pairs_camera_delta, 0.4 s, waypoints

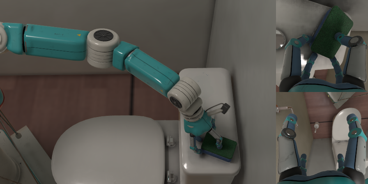R -395 218 912, 6 52 85, 78 -56 28, 126, tips 0 -73 123, 72 0 123, 0 72 123, -72 0 123. L 204 147 1187, 38 67 64, 72 22 -66, 56, tips 0 45 123, 35 0 125, 0 -25 123, -36 0 124. Camera 1125, -6 -52 -85

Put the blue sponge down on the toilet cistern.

R: position x=+0 y=+0 z=+0 | L: position x=+0 y=+1 z=+2 rotation rx=+0.5 ry=-0.3 rz=+0.0 grip=+7 thumb thumb_x=+0 thumb_y=+9 thumb_z=+0 index index_x=+11 index_y=+0 index_z=+1 middle middle_x=+0 middle_y=-3 middle_z=+1 ring ring_x=-11 ring_y=+0 ring_z=+1
